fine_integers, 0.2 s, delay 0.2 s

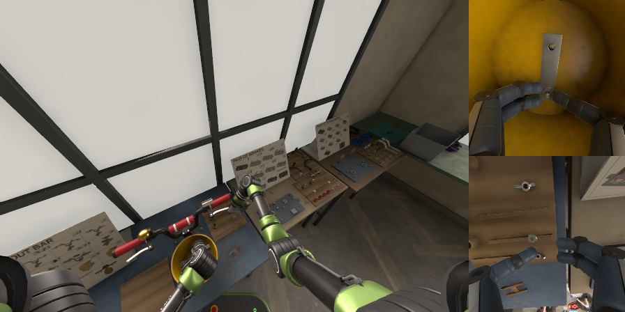R 551 -20 838, 0 0 -100, 50 -87 0, 26, tips 0 -22 130, 12 21 131, -12 21 131. L 306 144 840, 0 0 -100, 86 50 0, 14, tips 0 16 129, 12 -14 131, -12 -14 131. Base. Camera 115 1 1703, 72 1 -69, 1 -100 0
55143,-2035,83753,30335,8109,-54,2624,0,-2232,12954,1152,2115,13069,-1152,2089,13091,30649,14388,83978,-15660,-27205,65,1352,0,1636,12883,1152,-1416,13066,-1152,-1435,13066,0,0,0

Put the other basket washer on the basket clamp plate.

54521,-954,82734,30334,8109,-58,2630,0,-2239,12948,1152,2125,13061,-1151,2145,13084,30648,14426,86088,-15661,-27209,61,1577,0,1687,12981,1151,-1612,13063,-1152,-1630,13063,-2,9,-3
